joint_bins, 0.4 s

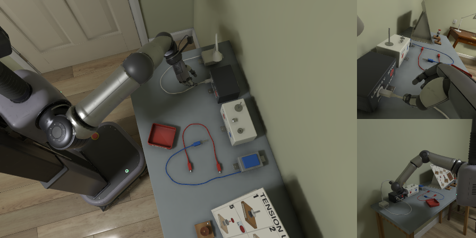R joints 113 10 27 80 101 83 17, 543 -226 87, 43 -38 -82, -67 -75 0, 14, tips 13 21 104, 13 58 105, 5 36 62, -8 34 55. Torso joints 741. Base. Camera 166 -579 1154, 19 25 -95, 71 -70 -4

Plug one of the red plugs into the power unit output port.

130 139 124 131 135 132 137 46 128 128 128 128 128 128 128 128 128 128 128 128 128 128 128 128
